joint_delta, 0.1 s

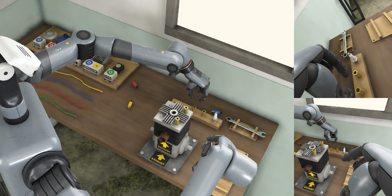R joints 22 72 7 109 112 -82 15, 514 -277 279, -27 49 -83, 88 48 0, 71, tips 16 -13 122, 29 105 124, 6 44 75, -13 40 66. L joints 80 39 -77 65 92 -46 -3, 742 67 106, -1 0 -100, -72 69 1, 10, tips 16 -28 124, 25 -65 124, 6 -44 75, -13 -40 66. Torso joints 602. Base. Camera 13 -780 1219, 35 60 -72, 87 -48 2

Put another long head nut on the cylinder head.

R495498500502498503497499t500500500i500500500m500500500r500500500 L472481497483481527493499t500501500i500500500m500500500r500500500 T504 B500500500
